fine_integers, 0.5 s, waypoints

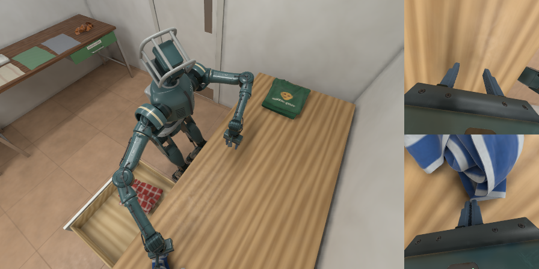R 441 -659 818, 13 -11 -99, -63 -78 0, 4. L 429 43 875, 1 0 -100, -100 -1 -1, 55. Base. Camera 646 -567 1902, -34 46 -82, 83 55 -4
44119,-65855,81769,28976,-10259,2509,360,42865,4282,87504,-22249,22088,-62,5482,0,0,0

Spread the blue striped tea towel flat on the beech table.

43991,-65463,83368,28977,-10258,2508,0,42866,4282,87505,-22250,22088,-64,5482,-16,-2,1
